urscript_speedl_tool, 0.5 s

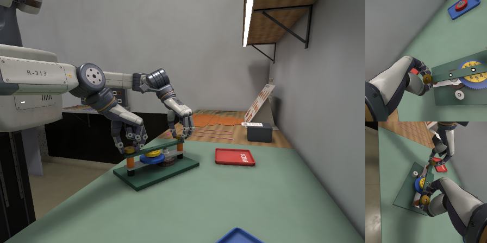R -160 199 575, -1 100 -1, 82 1 57, 22, tips 16 29 124, 24 65 125, 6 67 125, -10 40 59, -21 40 53. L -12 198 707, 0 100 0, -86 0 51, 23, tips 15 -28 124, 24 -64 125, 6 -66 125, -10 -41 57, -21 -40 52. Base. Camera 1121, 0 20 98, 100 0 0

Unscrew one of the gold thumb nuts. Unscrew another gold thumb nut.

speedl(in_tool([-0.002, -0.001, -0.002, 0.00, -0.02, -1.57]), a=5) # right
rq_move(235) # right
set_thumb([0.000, 0.000, 0.000]) # right
set_index([0.000, 0.000, 0.000]) # right
set_middle([0.000, 0.000, 0.000]) # right
set_ring([0.000, 0.000, 0.000]) # right
set_little([0.000, 0.000, 0.000]) # right
speedl(in_tool([0.000, -0.003, 0.001, 0.01, 0.01, -1.58]), a=5) # left
rq_move(235) # left
set_thumb([0.000, 0.000, 0.000]) # left
set_index([0.000, 0.000, 0.000]) # left
set_middle([0.000, 0.000, 0.000]) # left
set_ring([-0.002, -0.002, -0.001]) # left
set_little([-0.001, -0.002, -0.002]) # left
set_base([0.000, 0.000, 0.000])
